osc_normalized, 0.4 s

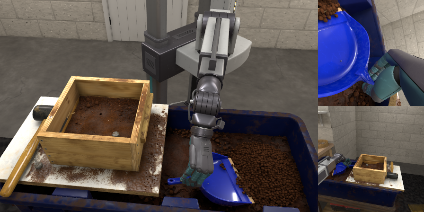R 464 -553 81, -17 -44 -88, 92 -38 1, 16, tips 16 32 122, 19 63 123, 4 62 122, -12 57 119, -28 59 108. Camera 744 -896 781, -57 46 -68, 63 78 -1

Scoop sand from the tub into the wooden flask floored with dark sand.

[-0.006, -0.014, 0.044, 0.250, -0.125, 0.004, 0.98, -0.007, -0.003, 0.005, 0.000, 0.000, 0.000, 0.000, 0.000, 0.000, 0.000, 0.000, 0.000, 0.000, 0.000, 0.000]
